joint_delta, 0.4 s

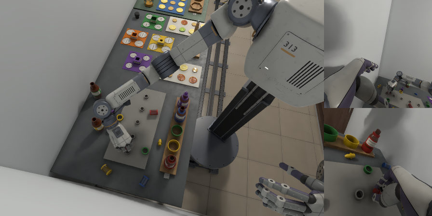R joints 33 28 -11 48 79 -85 -96, 571 -307 28, 4 20 -98, 18 96 20, 4, tips 15 32 125, 16 58 126, 6 43 74, -10 40 66, -21 39 59. L joints 15 24 8 131 85 -75 24, 424 113 414, -9 -85 -52, -85 34 -41, 96, tips 15 11 123, 21 -104 125, 4 -104 125, -13 -105 122, -28 -103 103. Torso joints 852. Base. Camera 662 -72 860, -37 -27 -89, -67 74 5

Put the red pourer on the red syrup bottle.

R495504503517501499515496t503524491i504478490m500500495r500500495l501500496 Lt500500500i500500500m500500500l500500500 B500500500
